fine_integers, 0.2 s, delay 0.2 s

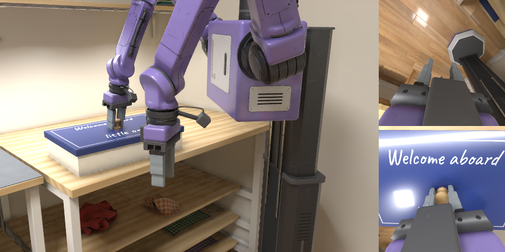R 431 -287 105, 13 -14 -98, -74 -68 0, 31. L 319 255 131, 0 0 -100, -46 -89 0, 45. Base. Camera 397 998 455, -17 -95 -27, -98 18 1
43072,-28691,10451,27957,-12311,2624,3139,31860,25504,13134,-30484,7444,51,4475,0,0,0

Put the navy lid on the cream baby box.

43081,-28688,10738,27942,-12305,2653,2173,31812,25529,13145,-30488,7442,40,4475,-5,0,-4
